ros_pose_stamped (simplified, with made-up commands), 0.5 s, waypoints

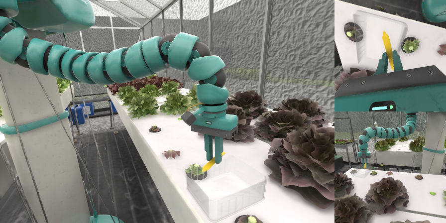R 748 -61 94, 4 -1 -100, -94 33 -5, 15. Camera 804 -487 350, -39 88 -28, 92 39 -6
pose: {position: {x: 0.7483, y: -0.0612, z: 0.0945}, orientation: {x: -0.581, y: 0.814, z: -0.018, w: 0.014}}
gripper: {position: 0.0152}

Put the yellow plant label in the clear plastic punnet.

pose: {position: {x: 0.7662, y: -0.0838, z: 0.0938}, orientation: {x: -0.592, y: 0.805, z: -0.023, w: 0.017}}
gripper: {position: 0.0114}
